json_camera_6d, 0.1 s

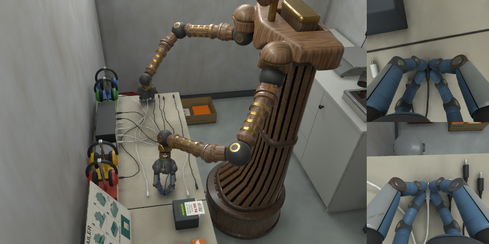R -258 -168 2343, -7 36 93, 78 60 -18, 14, tips 0 -16 177, 16 0 177, 2 17 178, -17 -2 177. L -97 358 1703, -2 99 17, -72 10 -69, 15, tips 0 17 177, 15 0 177, 2 -18 177, -17 2 178. Base. Camera 1381, 1 -77 -63
{"right": {"position": [-0.258, -0.168, 2.343], "rotation": [0.627, -0.711, 0.318, 0.776, 0.605, -0.178], "gripper": 0.014, "thumb": [0.000, -0.016, 0.177], "index": [0.016, 0.000, 0.177], "middle": [0.002, 0.017, 0.178], "ring": [-0.017, -0.002, 0.177]}, "left": {"position": [-0.097, 0.358, 1.703], "rotation": [0.692, 0.131, -0.709, -0.721, 0.102, -0.685], "gripper": 0.015, "thumb": [0.000, 0.017, 0.177], "index": [0.015, 0.000, 0.177], "middle": [0.002, -0.018, 0.177], "ring": [-0.017, 0.002, 0.178]}, "base": [0.000, 0.000, 0.000]}

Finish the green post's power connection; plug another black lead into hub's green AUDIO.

{"right": {"position": [-0.252, -0.177, 2.328], "rotation": [0.710, -0.657, 0.253, 0.704, 0.664, -0.252], "gripper": 0.012, "thumb": [0.000, -0.016, 0.177], "index": [0.016, 0.000, 0.177], "middle": [0.000, 0.016, 0.177], "ring": [-0.016, 0.000, 0.177]}, "left": {"position": [-0.102, 0.342, 1.696], "rotation": [0.605, 0.183, -0.775, -0.792, 0.033, -0.610], "gripper": 0.014, "thumb": [0.000, 0.018, 0.178], "index": [0.015, 0.000, 0.177], "middle": [0.000, -0.017, 0.177], "ring": [-0.016, 0.000, 0.178]}, "base": [0.000, 0.000, 0.000]}
